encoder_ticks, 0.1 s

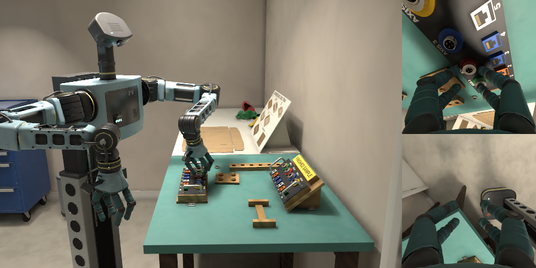R joints 102 93 -107 122 87 -86 -145, 364 -390 111, 0 0 -100, -99 11 0, 38, tips 18 -27 131, 19 27 131, -19 26 131, -19 -26 131. L joints 84 32 -101 116 -104 98 -99, 374 131 59, 3 32 -95, -100 9 0, 30, tips 19 23 131, 19 -24 131, -19 -23 131, -19 23 131. Torso joints 721. Base. Camera 951 -1045 561, -42 87 -26, 90 43 -3
3210,3110,833,3438,3035,1067,402,38,18,-27,131,19,27,131,-19,26,131,-19,-26,131,3003,2409,899,3371,860,3166,919,30,19,23,131,19,-24,131,-19,-23,131,-19,23,131,721,0,0,2048

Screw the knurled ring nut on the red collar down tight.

3210,3110,833,3438,3035,1066,402,38,18,-27,131,19,28,131,-19,27,131,-19,-26,131,2965,2413,951,3297,964,3184,1253,30,19,23,131,19,-24,131,-19,-23,131,-19,23,131,721,0,0,2048
